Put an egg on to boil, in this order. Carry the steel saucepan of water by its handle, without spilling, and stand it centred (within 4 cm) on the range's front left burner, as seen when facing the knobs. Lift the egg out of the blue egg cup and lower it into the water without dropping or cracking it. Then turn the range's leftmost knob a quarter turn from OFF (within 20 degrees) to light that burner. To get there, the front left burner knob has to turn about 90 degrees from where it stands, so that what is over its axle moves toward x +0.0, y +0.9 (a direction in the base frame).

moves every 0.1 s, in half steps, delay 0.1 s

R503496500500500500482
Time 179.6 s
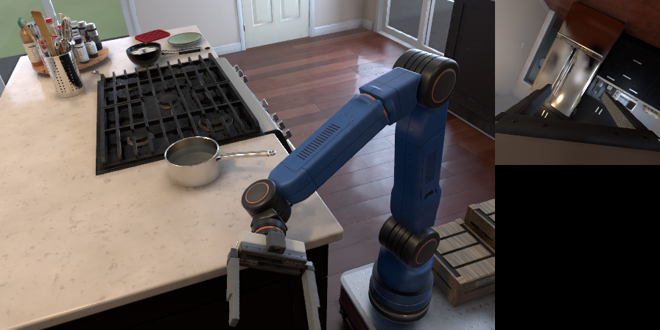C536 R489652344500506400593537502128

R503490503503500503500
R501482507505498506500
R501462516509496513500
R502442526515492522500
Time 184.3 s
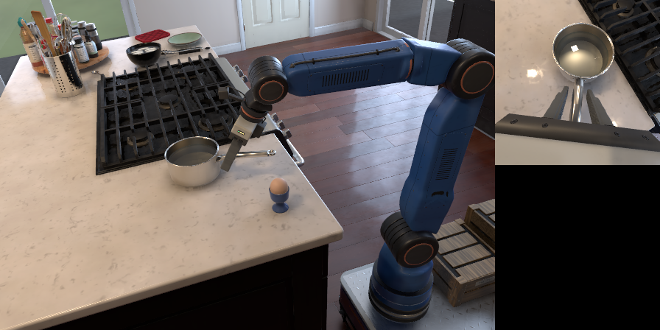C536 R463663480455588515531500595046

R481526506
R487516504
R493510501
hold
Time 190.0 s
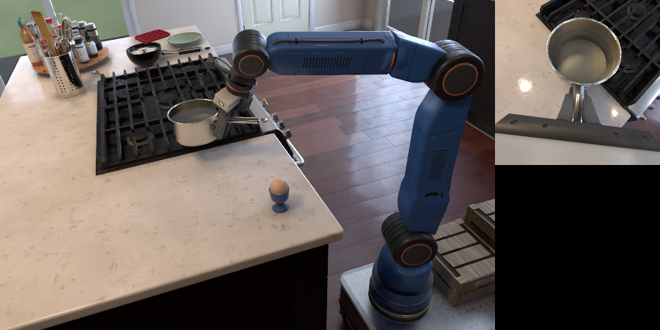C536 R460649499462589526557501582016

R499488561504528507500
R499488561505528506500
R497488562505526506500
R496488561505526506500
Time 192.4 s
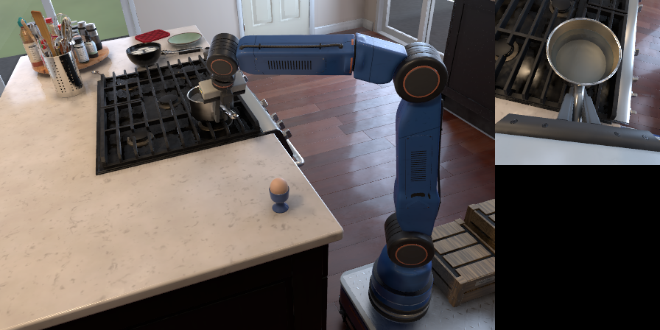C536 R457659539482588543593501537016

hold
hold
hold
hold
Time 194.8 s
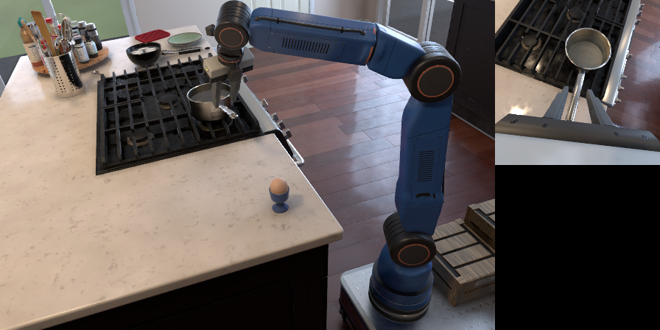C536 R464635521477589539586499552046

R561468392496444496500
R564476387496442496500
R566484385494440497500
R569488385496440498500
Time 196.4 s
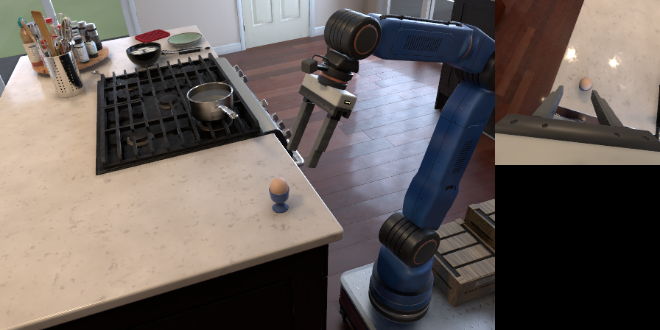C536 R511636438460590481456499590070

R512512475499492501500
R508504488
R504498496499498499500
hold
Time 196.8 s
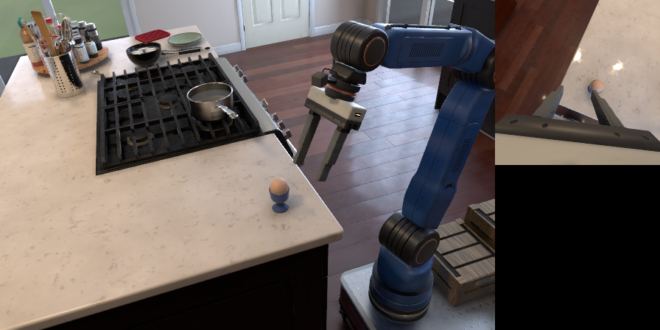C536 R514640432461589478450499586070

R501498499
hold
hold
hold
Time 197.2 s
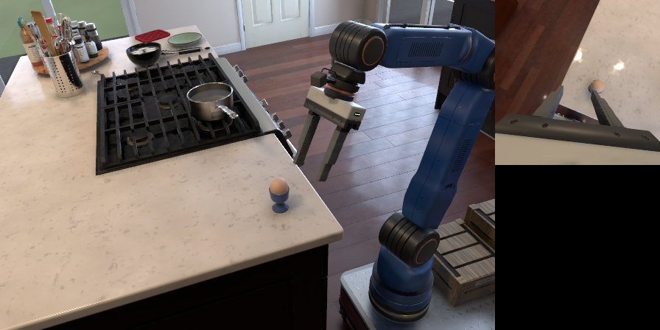C536 R514640432462589477449500586070

R494498505501500501497
R484504515
R468510530500500500500
R454516539
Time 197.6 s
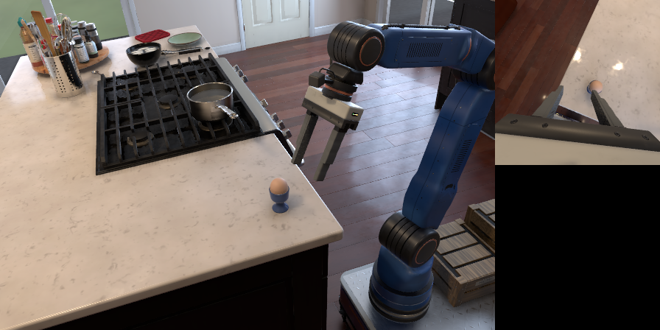C536 R512640433461589477449500586070

R447526540500500500497
R449534533
R458536519501500501497
R470536506
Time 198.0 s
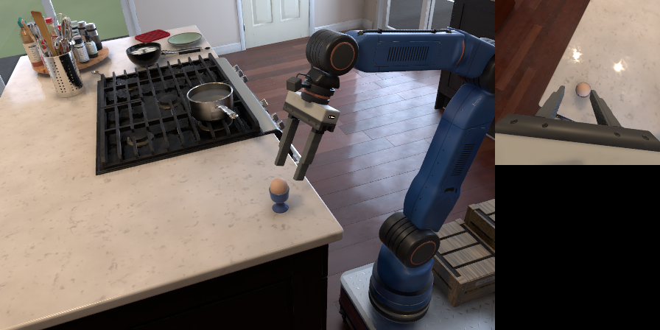C536 R502646441462589476449501586064

R479532498501502501497
R487526495
R495518494
R496510496
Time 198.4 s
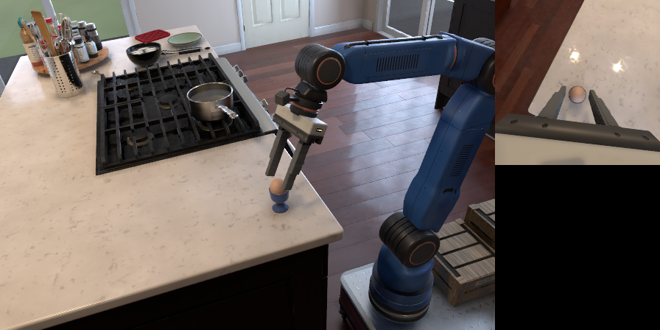C536 R496653441461589477449500586058

hold
hold
R504496499500500500497
hold
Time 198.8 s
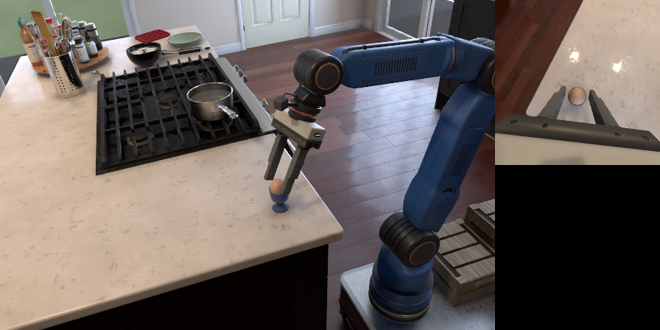C536 R496655441461589477449500586058

hold
hold
R501496499500500500497
hold
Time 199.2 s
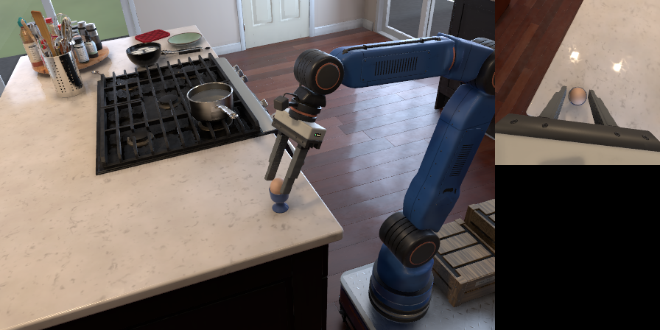C536 R496655441461589477449500586055

R503496500500500500497
R503496500
R503496500500500500497
R501498499
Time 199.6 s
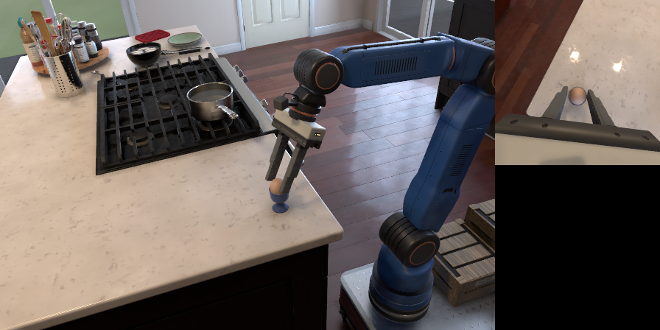C536 R496655441461589477449500586049

R501498499499500501497
hold
R503496500500500500497
hold
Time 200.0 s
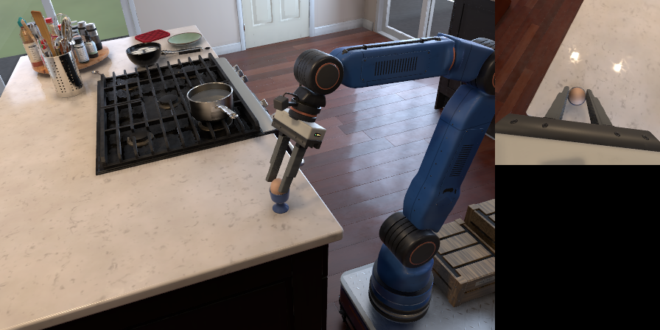C536 R496655441461589477449501586043

R503496500501500501497
hold
hold
R501496499500500500508
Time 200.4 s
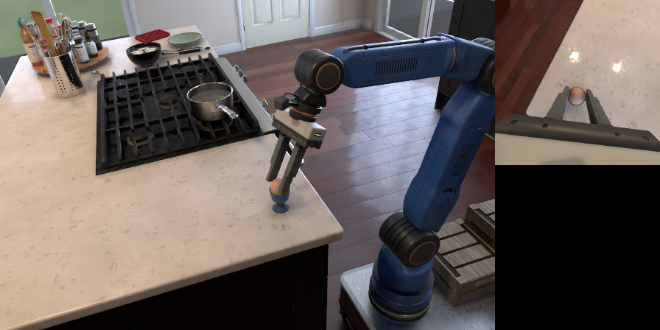C536 R496655441461589477449500586041

hold
hold
hold
hold
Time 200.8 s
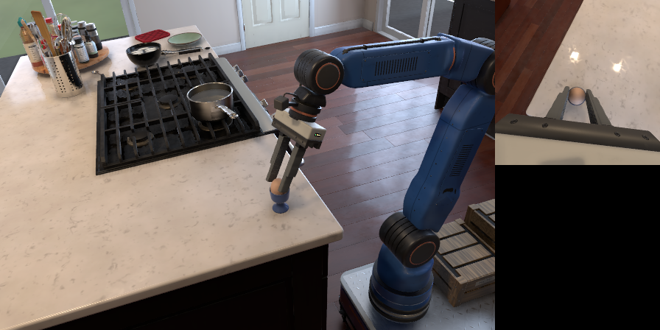C536 R496655441461589477449500586041

hold
hold
R501496499
R501494499
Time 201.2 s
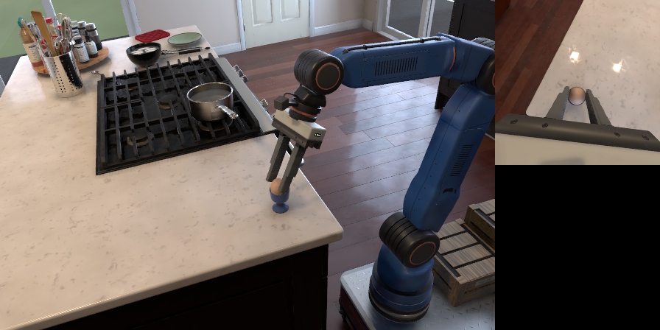C536 R496655441461589477449500586041

R501492499
R501490499
R501488499
R501488499
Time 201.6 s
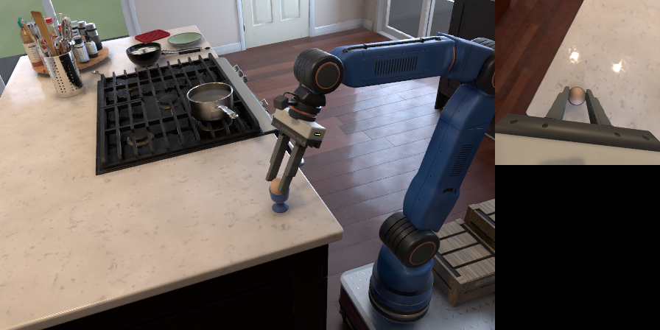C536 R496655441461589477449500586041

hold
hold
R503496500
hold
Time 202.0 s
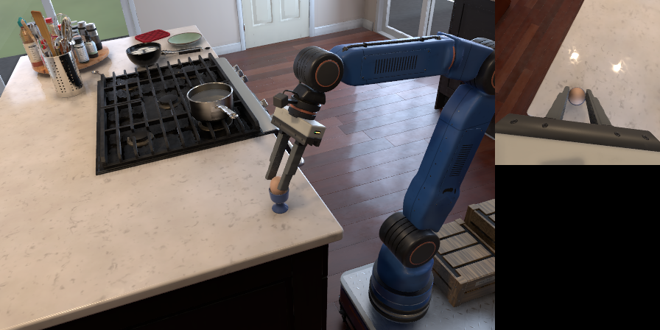C536 R495654440461589477449500586041

hold
R501490499
R501480499
R503462500
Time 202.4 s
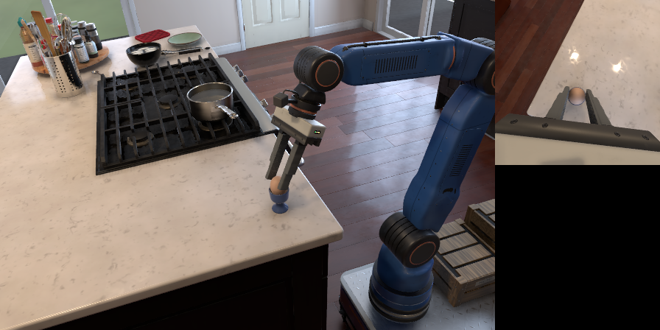C536 R495653441461589477449500586041

R501448504500502500500
R496438517500506500500
R489434532500510500500
R479434554500516503500
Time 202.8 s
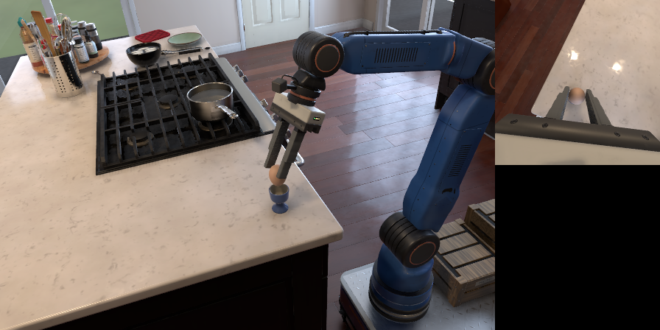C536 R495644442461589478451500587041

R471440572500522503500
R468442586500526503500
R466444593501528501500
R465446595501528501500
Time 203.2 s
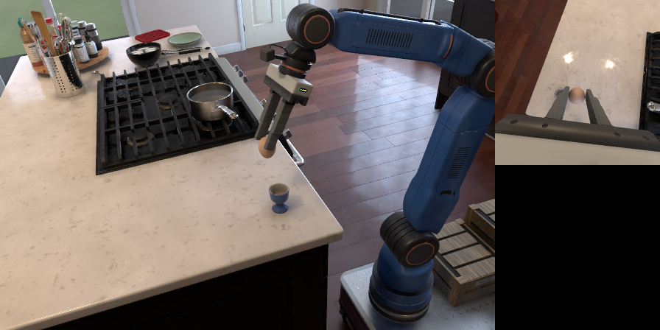C536 R489632456457589482463501593041

R463452596503528503500
R463462599503528503500
R463474602503528503500
R463486605501528504500
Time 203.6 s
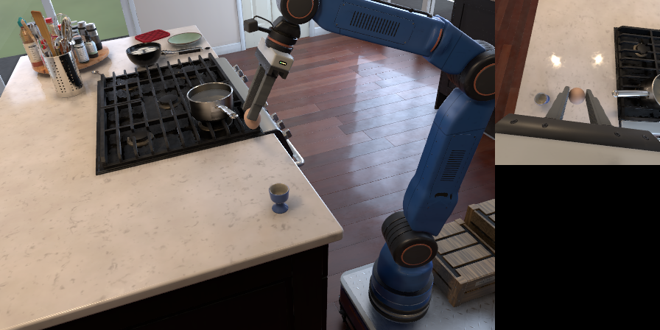C536 R482622476454588491482500598041

R463494607501528504500
R463498607501526501500
R463498607503526503500
R461500609503528503500
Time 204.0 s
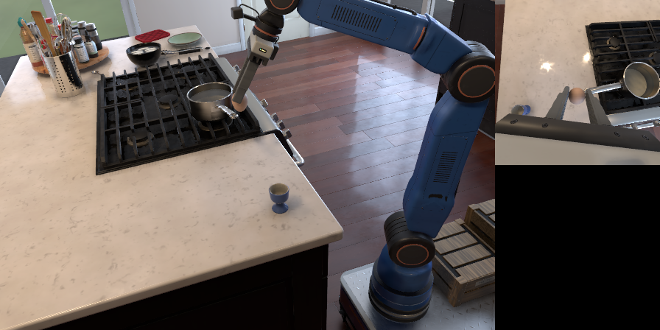C536 R474621498452588500501501600041

R463498607503528503500
R463500607501528501500
R463498607503528503500
R463500607503526503500
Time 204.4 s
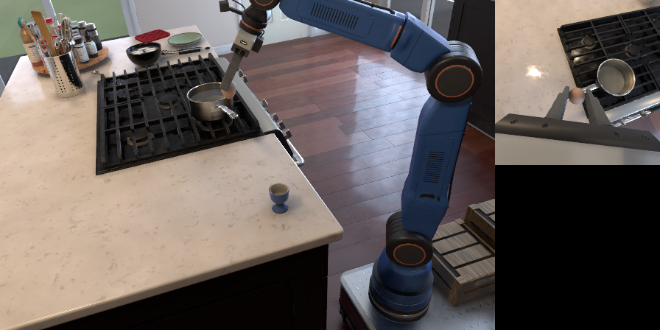C536 R465621521452587509520501598041

R461500606503526503500
R463508602503524503500
R466518596503520503500
R470538582503514503500
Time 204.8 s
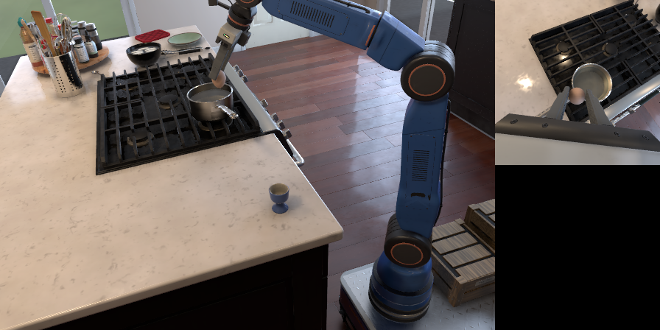C536 R457622543453586518537501593041

R472558564501510501500
R476574541
R481584523
R485578511
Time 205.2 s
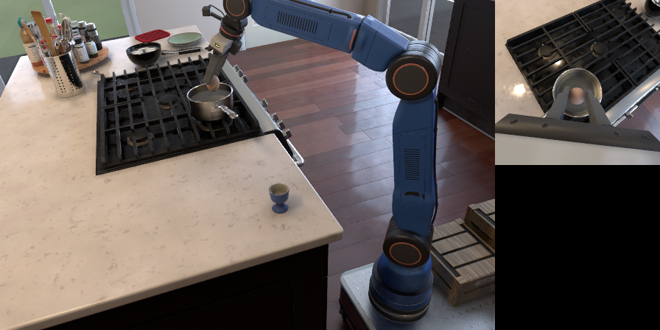C536 R451634557454586522544500590041

R490564504
R494544503
R497528503
R500514500
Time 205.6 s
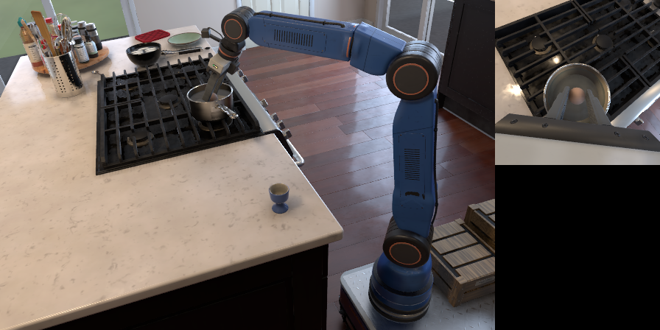C536 R448649559454586523544500590041

R501506499
R501500499
hold
hold
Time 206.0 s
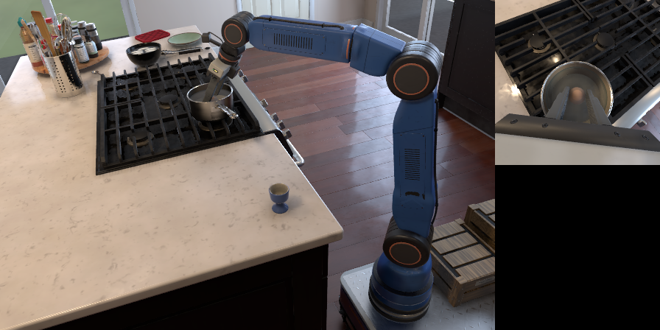C536 R447651559454586523544500590041

R501498499500500500515
hold
hold
hold
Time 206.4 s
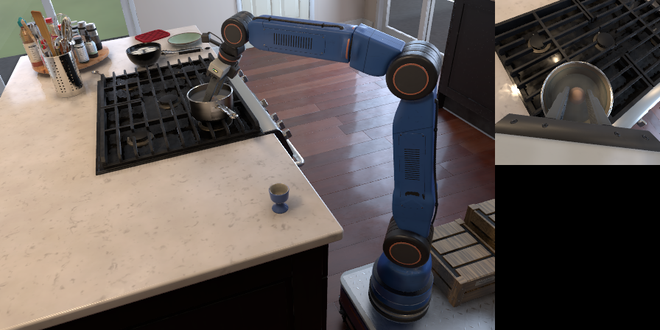C536 R447651560454586523544500590041

hold
hold
hold
hold
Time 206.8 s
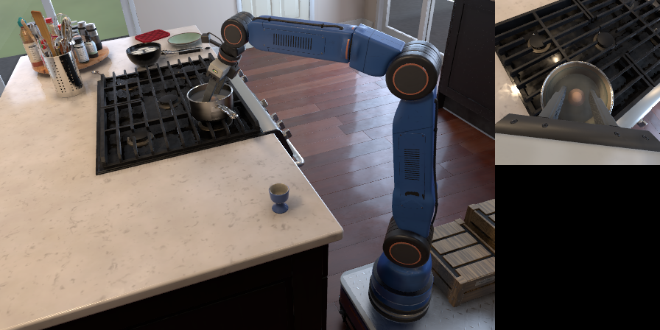C536 R447652560454586523544500590056

hold
hold
hold
R506486497
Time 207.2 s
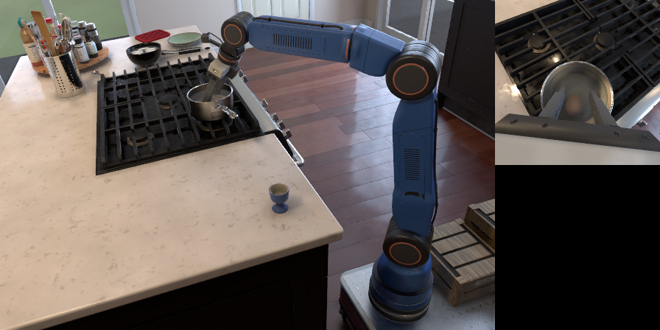C536 R447652559454586523544500590056

R510474496
R514454492500502500500
R520440490497504500500
R530428486490510501500
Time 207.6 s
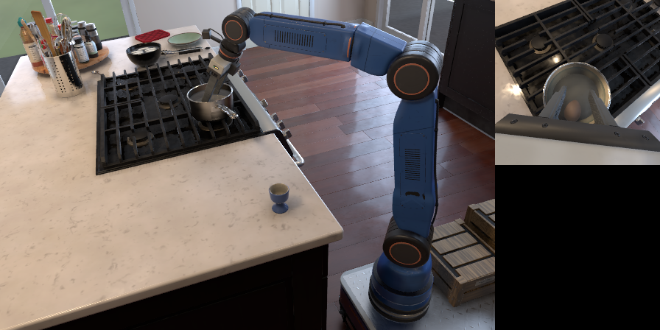C536 R448647559454586523545500589056

R540426485482518501497
R552442482470528500500
R560468483460536498500
R573496485453544499497
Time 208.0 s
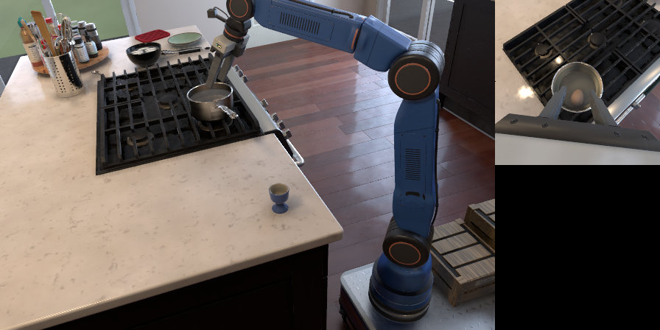C536 R456634556456588517555511582053

R581516485449548501500
R587524485448550502497
R586528487446550501500
R586528487446550501500
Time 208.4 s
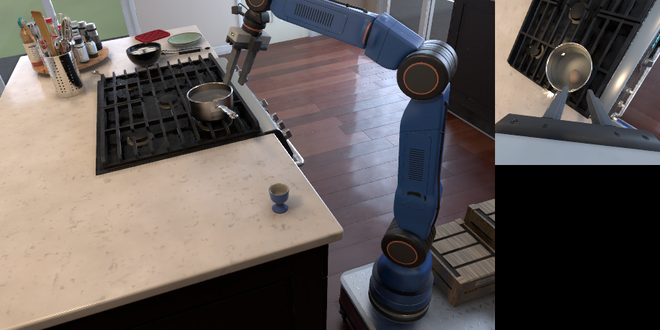C536 R472637553458591499578536551047

R584530488449550501500
R584528488449550501500
R581528488448550502500
R575534490447548505500
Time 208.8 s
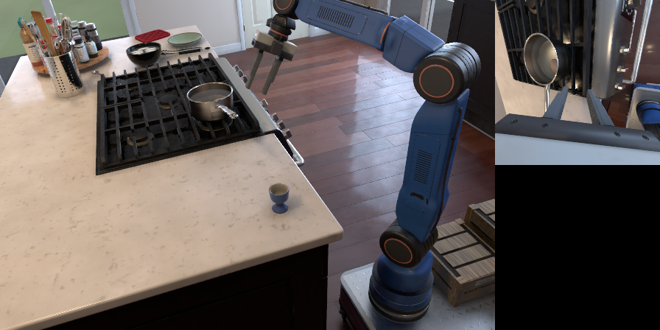C536 R489644551453586481587548503047

R570540493449548506500
R564548498447548508500
R558556501447548508500
R554562505447546508500
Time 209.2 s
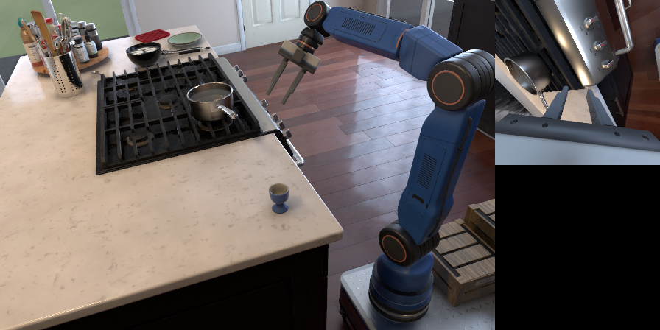C536 R503653550439573469577545455047

R549564506446546509500
R552568509447546513500
R552570509450544513500
R549566509456538514500
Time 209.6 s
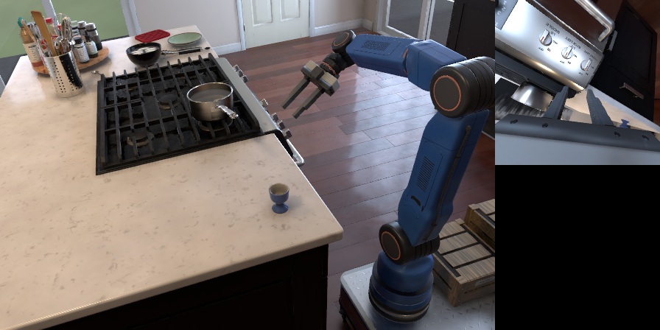C536 R514667551423554466552524418047

R543556509461530511500
R534540507474522507500
R521524505484514504500
R510510499
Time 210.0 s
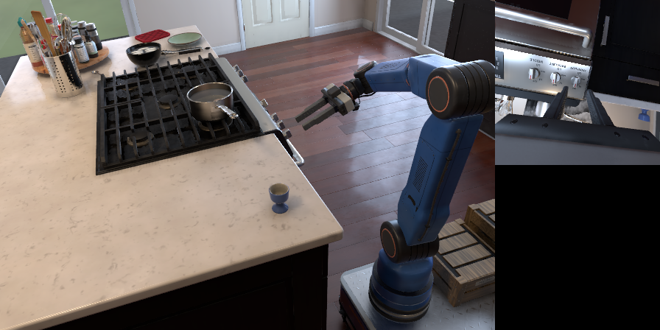C536 R522679554411537473530503405047

R504502499
hold
hold
hold
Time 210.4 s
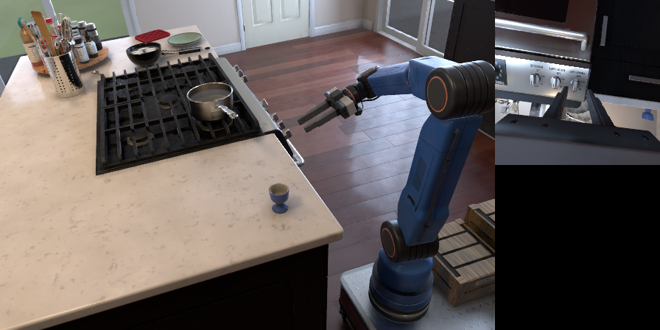C536 R523681554410536474528500404047

R493500498500500500485
R483506496
R469512496
R461516495
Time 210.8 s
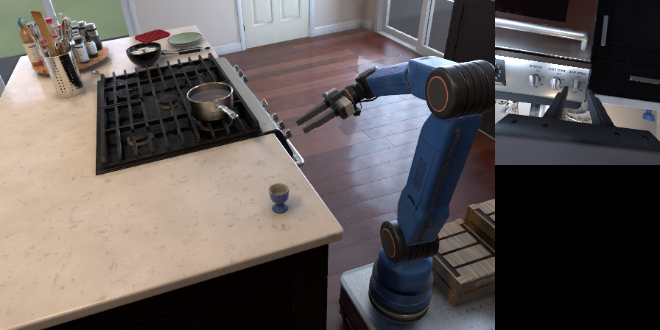C536 R521682554411536474528500404047

R461514493
R471510492
R480504494
R489502497
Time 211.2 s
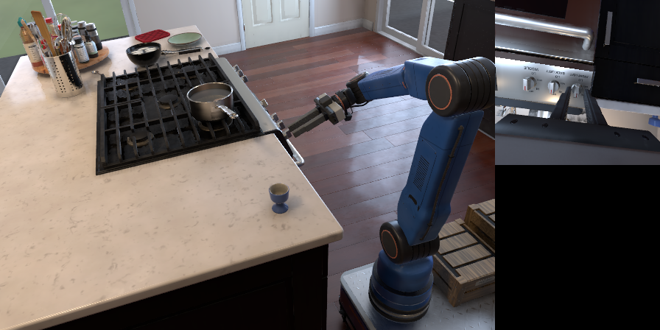C536 R514685552411537474528500404032

hold
hold
R503496497500500500468
hold
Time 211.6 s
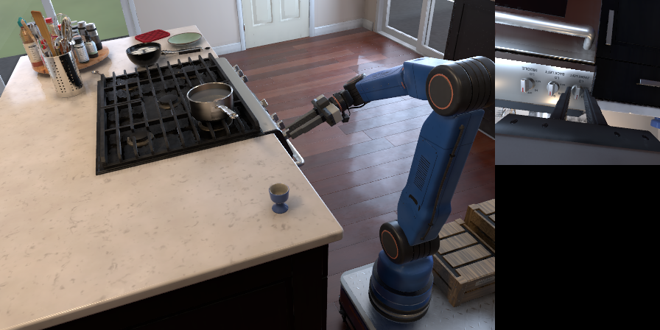C536 R512686552411536474528500404032

R501496499
hold
hold
hold
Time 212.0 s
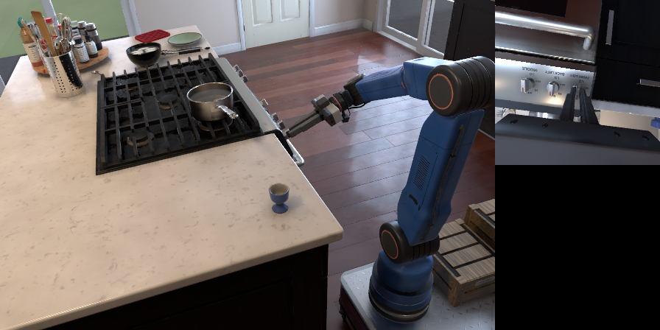C536 R512686552411537474528500404012

hold
hold
R501496499513494505500
R501496499531488510500
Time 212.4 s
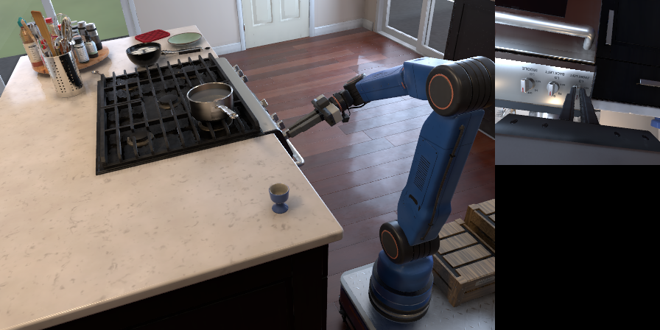C536 R512686552411537474528500404012

R503496497553478516500
R503496497571470521500
R503496497580466525500
R502496496582466525500
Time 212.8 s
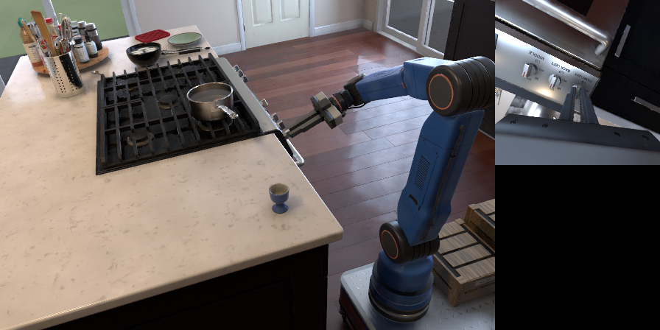C536 R512686552410537474538534414012

R502496496584464526500
R502496496584464526500
R502496496582464525500
R503498494578466523500
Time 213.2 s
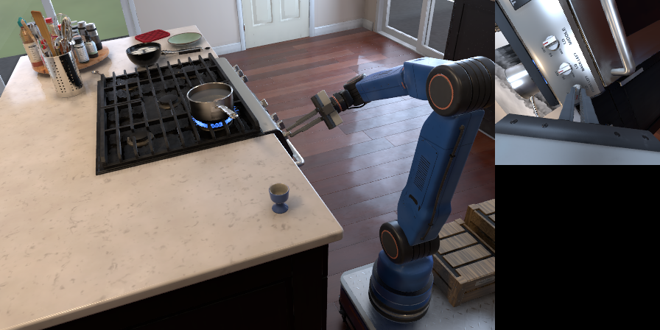C536 R512686553410536475544581460012

R503498494563472518500
R503498494543480512500
R503498494522488507500
hold
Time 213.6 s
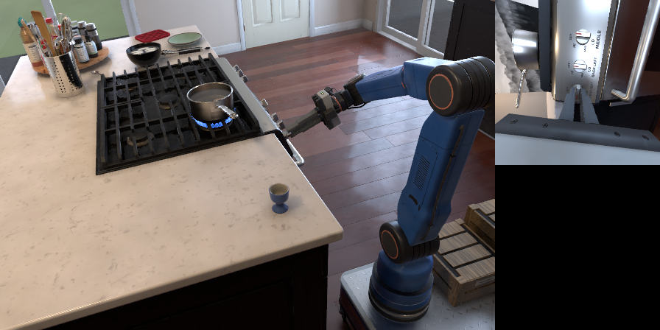C536 R512686553410536475535593507012

hold
R503498494500498500522
hold
hold
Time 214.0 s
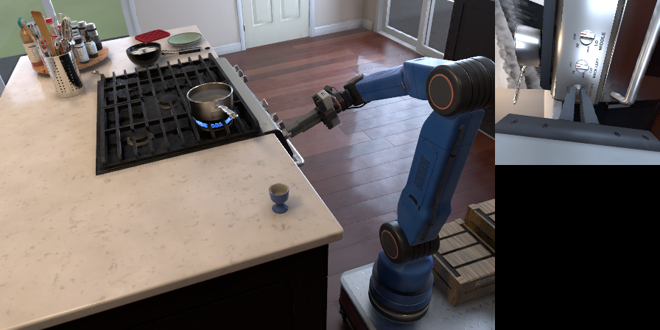C536 R512686553410536475534593511012

hold
R506496500
R514492503
R528486507
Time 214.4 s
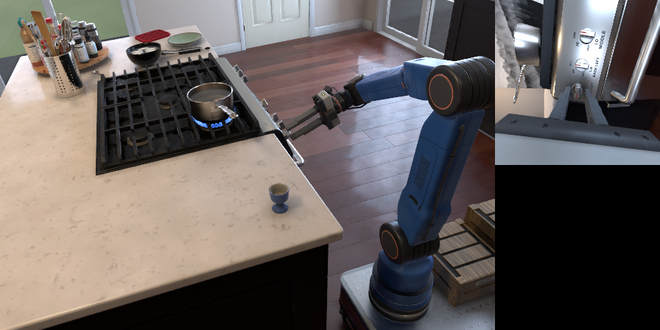C536 R512686552410536474534593511034

R550476513
R569468519
R578466520
R577466522
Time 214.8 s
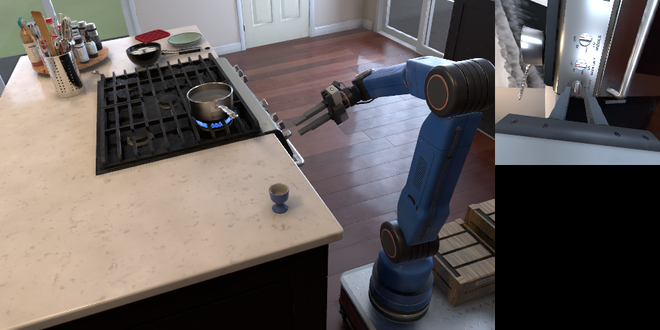C536 R521682555410536474534593511034

R560472518
R539480510
R520490504
hold
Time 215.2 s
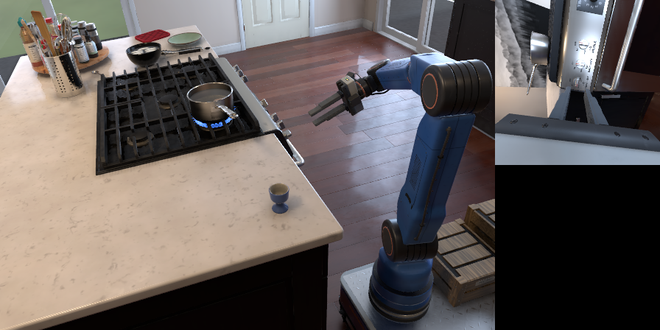C536 R533677558410536474534593511034

hold
hold
hold
hold
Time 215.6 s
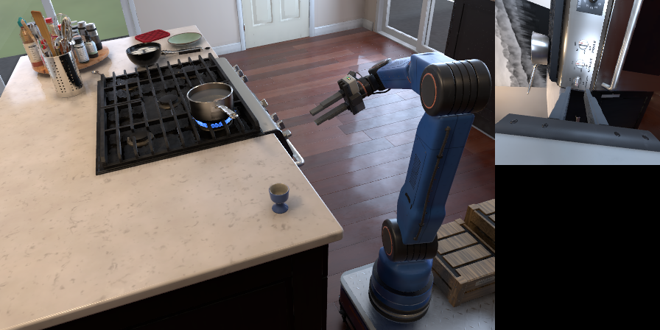C536 R534677559411536474534593512034

hold
hold
hold
hold
